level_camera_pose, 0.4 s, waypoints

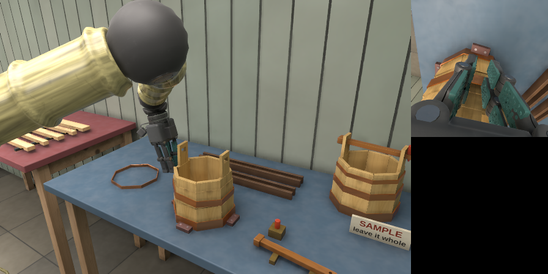R -122 434 852, 21 97 -15, 55 1 83, 19. Camera 563, -1 37 93, 100 3 0
R470609463521597485555501583019

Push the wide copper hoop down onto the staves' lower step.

R471609462520597486555500583019
